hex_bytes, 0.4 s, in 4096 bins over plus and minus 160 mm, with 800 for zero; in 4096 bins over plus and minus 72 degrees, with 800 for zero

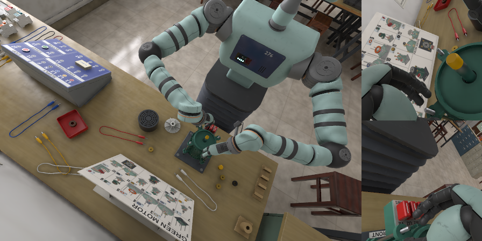R 196 675 320, 0 100 0, 97 0 23, 27, tips 12 19 104, 20 59 105, 6 60 105. L 228 687 195, 0 100 0, 97 0 24, 28, tips 13 -18 104, 20 -59 106, 5 -59 105. Base. Camera 1659, 13 89 44, 99 -15 0

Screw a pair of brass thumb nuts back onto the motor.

7C94EA72E8037FE97F2E27FC75B8028018AD8028018AC8016A08A172B8028008432E67FF89680280175780280D756802800800800
